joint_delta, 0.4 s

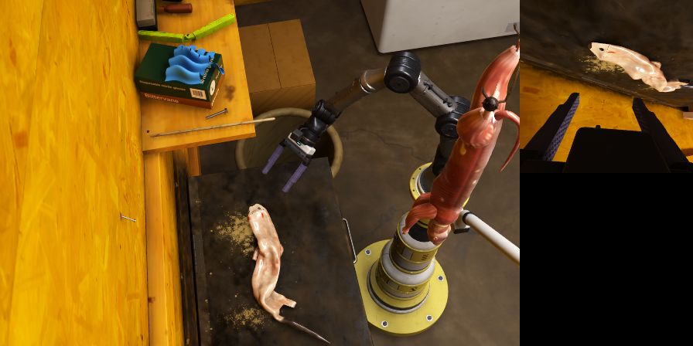R joints 29 11 32 104 88 46 43, 481 -66 138, 67 46 -59, -57 82 -1, 75. Camera 558 756 1516, -2 -53 -85, -99 14 -6

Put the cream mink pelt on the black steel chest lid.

R541455458532420529570505
